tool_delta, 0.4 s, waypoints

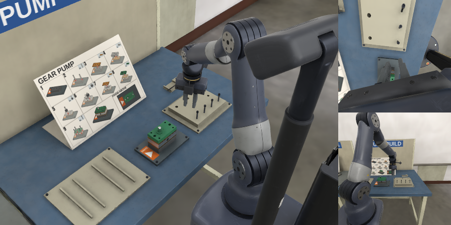R 94 944 1087, -1 100 -1, 95 0 -30, 23. Base. Camera 1081, 1 67 74, 100 -2 0

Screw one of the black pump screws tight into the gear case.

R540524531500500481500 B500500500
